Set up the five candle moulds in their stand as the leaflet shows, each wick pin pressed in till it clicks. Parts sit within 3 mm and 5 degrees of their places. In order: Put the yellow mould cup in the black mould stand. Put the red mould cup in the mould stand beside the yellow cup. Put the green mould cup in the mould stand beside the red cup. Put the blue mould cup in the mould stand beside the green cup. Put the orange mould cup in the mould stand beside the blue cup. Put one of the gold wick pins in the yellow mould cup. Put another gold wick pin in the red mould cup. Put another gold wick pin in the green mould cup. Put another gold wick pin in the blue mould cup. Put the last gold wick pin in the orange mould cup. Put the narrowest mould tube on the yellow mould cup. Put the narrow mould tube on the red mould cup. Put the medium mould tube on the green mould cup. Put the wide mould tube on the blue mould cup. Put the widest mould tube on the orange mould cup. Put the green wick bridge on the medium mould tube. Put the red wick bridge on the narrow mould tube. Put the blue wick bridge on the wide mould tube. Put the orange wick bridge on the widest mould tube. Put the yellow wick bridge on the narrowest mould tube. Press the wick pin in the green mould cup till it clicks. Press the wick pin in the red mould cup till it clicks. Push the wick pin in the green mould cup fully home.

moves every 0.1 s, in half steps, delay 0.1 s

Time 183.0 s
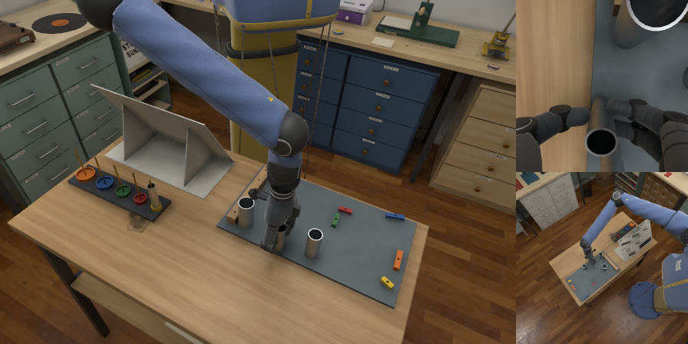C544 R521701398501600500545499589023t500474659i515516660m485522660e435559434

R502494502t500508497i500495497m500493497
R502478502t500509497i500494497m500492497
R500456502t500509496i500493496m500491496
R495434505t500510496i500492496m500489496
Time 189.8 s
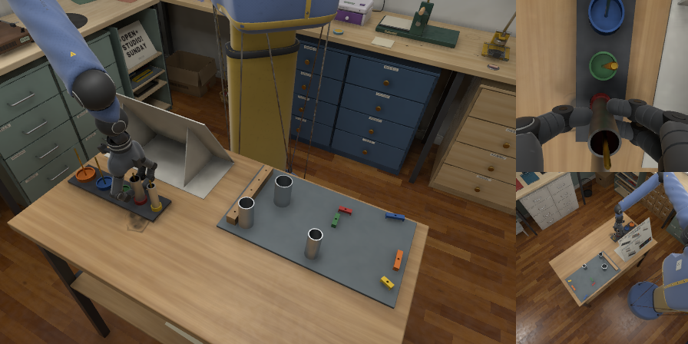C544 R418698437501600505545495589019t500477659i515515660m485522660e352552496

Rt500499500i500501500m500501500
Rt500498500i500502500m500502500
Rt500497500i500504500m500504500
Rt500496500i500504500m500504500
Rt500488500i500517500m500512500
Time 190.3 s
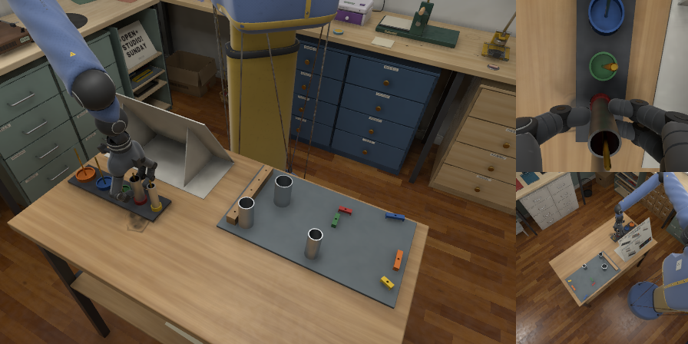C544 R418698437501600505545495589025t500474659i515518660m485524660e352552496

Rt500490501i500517501
Ri500513501
Rm500503500
hold
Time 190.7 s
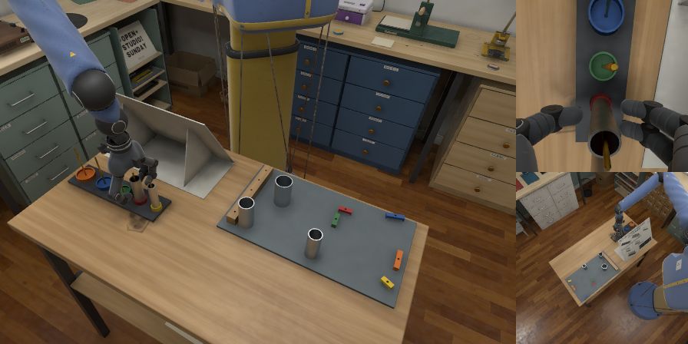C544 R418699437501600505545495589049t500464659i515534661m485535660e352552496

R502496502
R502492502
R502478502
R501462504
R501450504
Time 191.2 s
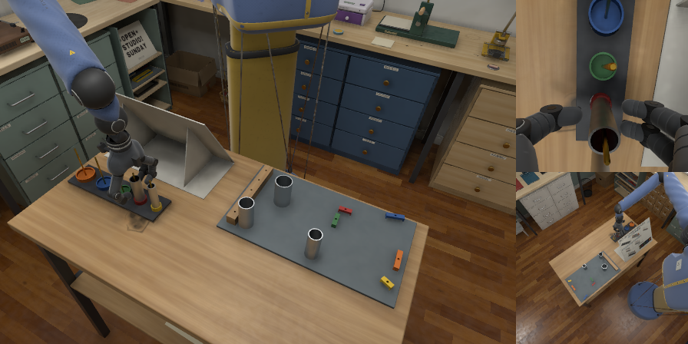C544 R418697437501600505545495589050t500463660i515535661m485535660e352552497

R504444503
R512432500
R523422493
R553434483e517484468
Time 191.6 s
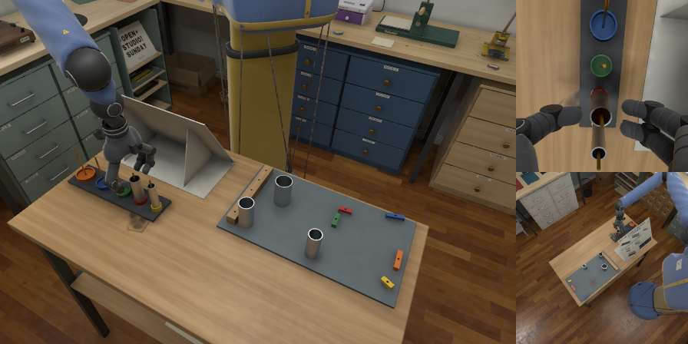C544 R418684437502600505545495589050t500463660i515535661m485535660e349550501

R582458473e538484433
R602478466500498502500e556488415
R604492466e559494413
R601498468e560496415
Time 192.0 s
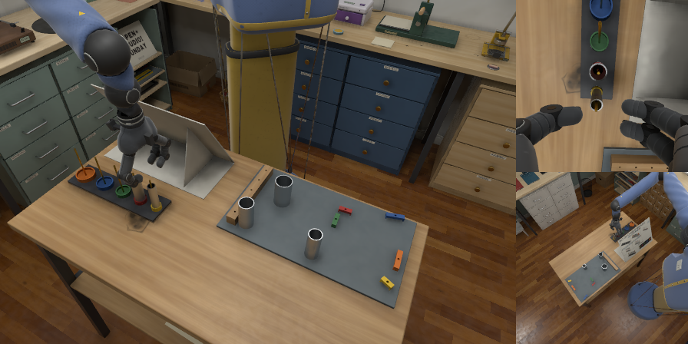C544 R434675431501600504545496589050t500463660i515535661m485535660e356546489

R599500469498500500500e567496423
R599500469
R601500468
R602500466498500500500
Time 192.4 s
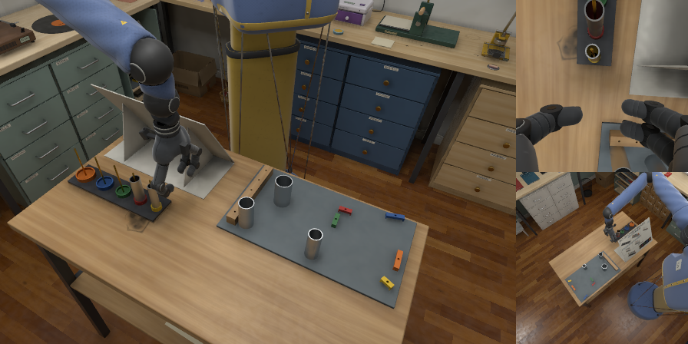C544 R456675423500600504545496589050t500463660i515535661m485535660e372545471

R599502467
R599502467e577506438
R601500468496500499500e581502441
R599500469e580504445
